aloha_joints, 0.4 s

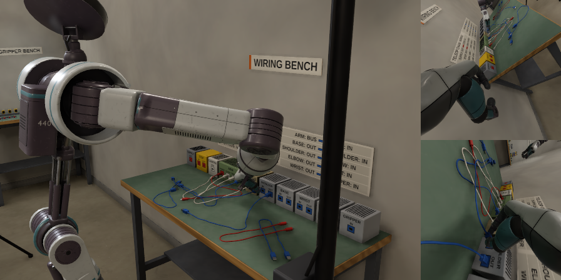R joints 89 44 -113 96 34 -10 -6, 742 -105 62, 66 -1 -75, 2 100 1, 2, tips 21 42 153, 24 73 156, 9 55 79. L joints 108 73 -124 56 -27 62 57, 655 752 206, 37 10 -92, -27 96 -1, 15, tips 25 -34 133, 26 -83 135, 8 -54 93. Torso joints 557. Base. Camera -370 -1276 739, 58 77 -27, 80 -60 -2
[1.890, 1.281, -2.157, 0.972, -0.473, 1.077, 1.002, 0.12, 0.025, -0.034, 0.133, 0.026, -0.083, 0.135, 0.008, -0.054, 0.093, 1.553, 0.767, -1.980, 1.674, 0.591, -0.179, -0.110, 0.02, 0.021, 0.042, 0.153, 0.024, 0.073, 0.156, 0.009, 0.055, 0.079, 0.557, 0.000, 0.000, 0.000]

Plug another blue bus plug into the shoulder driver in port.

[1.889, 1.281, -2.157, 0.971, -0.472, 1.077, 1.002, 0.12, 0.025, -0.033, 0.134, 0.026, -0.083, 0.135, 0.009, -0.054, 0.092, 1.525, 0.754, -1.962, 1.643, 0.577, -0.172, -0.111, 0.00, 0.022, 0.049, 0.151, 0.025, 0.064, 0.153, 0.009, 0.055, 0.080, 0.557, 0.000, 0.000, 0.000]
